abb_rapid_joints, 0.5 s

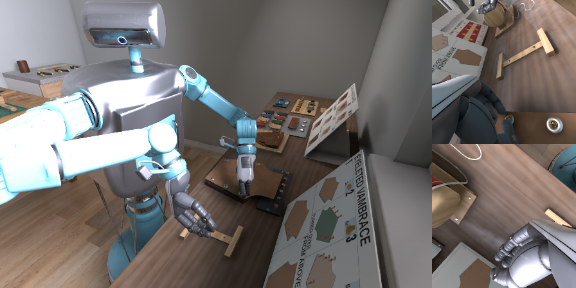R joints 114 52 -105 131 60 -76 -96, 528 -214 162, 94 0 -34, -34 0 -94, 12, tips 15 34 124, 21 60 125, 4 61 125. L joints 54 33 -53 115 52 -73 8, 473 65 29, 0 0 -100, -57 82 0, 4, tips 17 -33 106, 18 -61 107, 6 -43 74. Torso joints 231. Base. Camera 731 -503 569, -47 73 -49, 84 55 1
T_ROB_R: MoveAbsJ [114.0,52.3,-104.8,131.0,59.7,-76.0,-96.1], vmax, fine, tool0;
T_ROB_R: g_MoveTo 11.7;
T_ROB_R: Set_thumb [15.1,33.8,124.2];
T_ROB_R: Set_index [21.2,60.3,125.2];
T_ROB_R: Set_middle [3.5,60.6,125.4];
T_ROB_L: MoveAbsJ [54.1,33.3,-53.4,114.8,51.6,-72.6,7.7], vmax, fine, tool0;
T_ROB_L: g_MoveTo 3.9;
T_ROB_L: Set_thumb [17.4,-33.1,106.0];
T_ROB_L: Set_index [18.0,-60.8,107.4];
T_ROB_L: Set_middle [6.1,-43.2,73.9];
Set_torso [230.8];
Set_base [0.0,0.0,0.0];

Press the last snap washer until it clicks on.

T_ROB_R: Set_thumb [15.2,33.3,123.7];
T_ROB_R: Set_index [21.2,60.3,125.0];
T_ROB_R: Set_middle [3.6,60.5,125.4];
T_ROB_L: MoveAbsJ [53.7,33.3,-53.6,114.5,51.3,-72.1,7.5], vmax, fine, tool0;
T_ROB_L: g_MoveTo 1.2;
T_ROB_L: Set_thumb [17.6,-35.6,105.9];
T_ROB_L: Set_index [18.5,-58.7,107.7];
T_ROB_L: Set_middle [6.2,-43.2,74.8];
